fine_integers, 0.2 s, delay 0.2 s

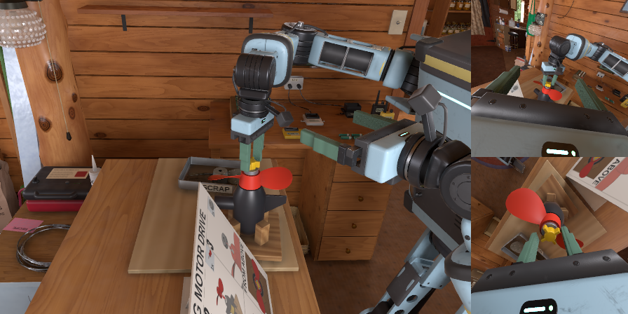R 481 -175 240, -1 0 -100, 70 72 -1, 46. L 418 62 429, 41 -91 -7, -91 -41 2, 110. Camera 679 519 658, -20 -85 -49, -98 21 3
48130,-17473,23961,-11781,-29076,104,4566,41755,6248,42896,15757,-10027,14554,11000

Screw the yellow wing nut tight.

48120,-17481,23907,2124,-31283,94,4566,41765,6254,42848,15763,-10020,14545,11000
